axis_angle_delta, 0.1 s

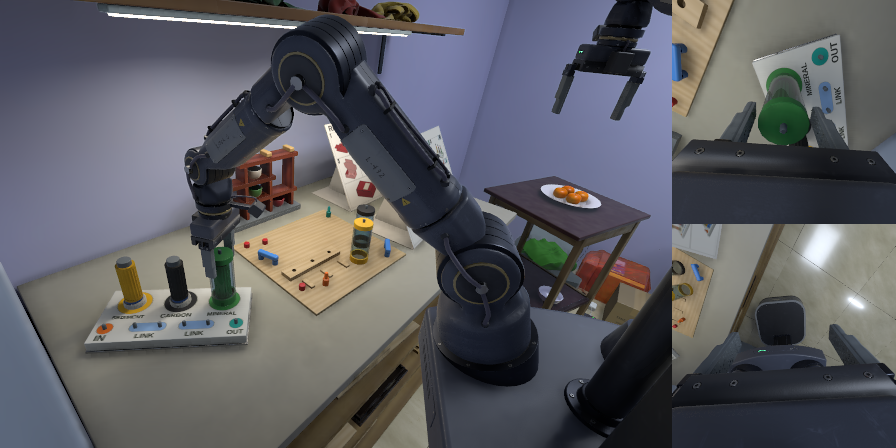R 440 -64 486, 0 0 -100, 0 -100 0, 110. L 196 662 137, 1 1 -100, -100 10 -1, 68. Base. Camera -374 374 603, 86 7 -50, 13 -99 8

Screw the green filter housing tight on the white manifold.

right position: 0.0 0.0 0.0; rotation: 0.73 -0.68 0.05 0.1
left position: 0.1 0.1 0.1; rotation: 0.00 0.00 1.00 26.4; gripper: 6.8
base: 0.0 0.0 0.0
